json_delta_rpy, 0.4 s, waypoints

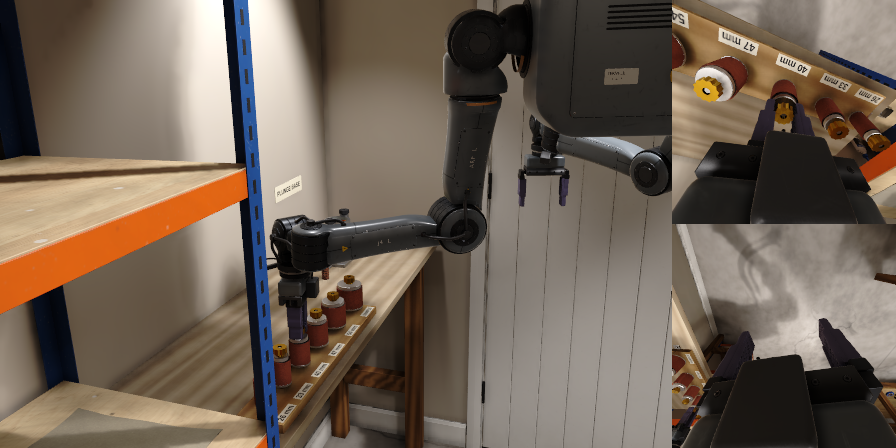R 534 8 255, 0 0 -100, 0 -100 0, 94. L 52 594 106, 0 0 -100, -100 9 0, 27. Base. Camera -1108 375 668, 96 11 -27, 10 -99 -4

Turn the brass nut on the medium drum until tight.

{"right": {"position": {"x": 0.6, "y": -0.1, "z": 0.6}}, "left": {"position": {"x": 1.0, "y": -0.1, "z": 0.0}, "rotation": {"roll": -0.2, "pitch": 0.0, "yaw": -26.6}, "grip": 0.15}}
